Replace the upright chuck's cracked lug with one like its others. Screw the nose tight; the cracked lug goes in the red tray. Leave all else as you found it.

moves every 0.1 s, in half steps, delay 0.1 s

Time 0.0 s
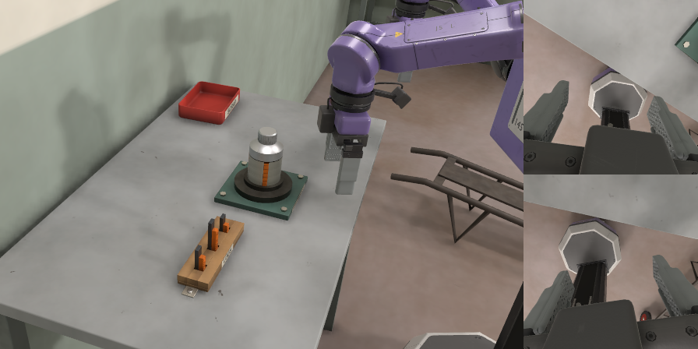C533 R591619555500600500491500600094e634577625 L547628454500600500491500600094e626553433

hold
B504500501
B514500504
B528500508
B542500513
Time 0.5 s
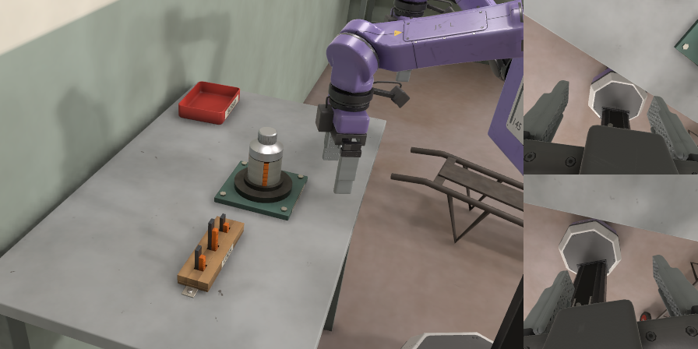C533 R586618554499600500490500599094e628577624 L543627452499600500490500600094e621553432

B553501516
B560501519
B564501519
B565501518
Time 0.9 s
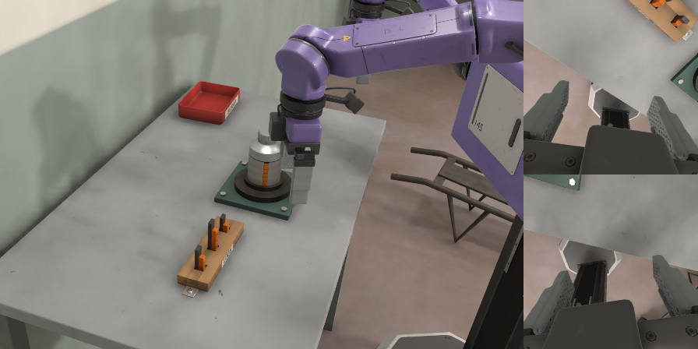C533 R559619546500600500485500599094e598577619 L521628442500600500485500599094e601553426

B562501518
B555501516
B545501513
B533500509
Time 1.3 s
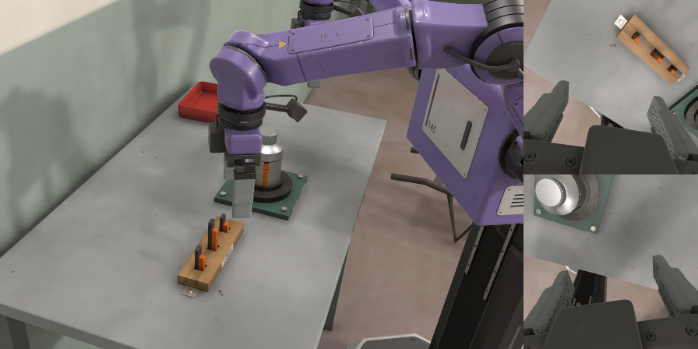C533 R535619538500600500481500598094e575577613 L502628433500600500481500598094e585553421

B519500505
hold
hold
hold
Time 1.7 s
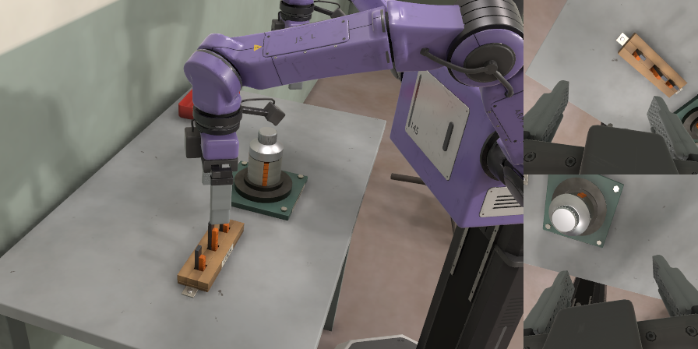C533 R528619535500600500479500598094e564577610 L497628430500600500480500598094e578553418

hold
hold
R486508526500494500500 L502502518500528500500
R478514555500486500500 L511500540500558500495
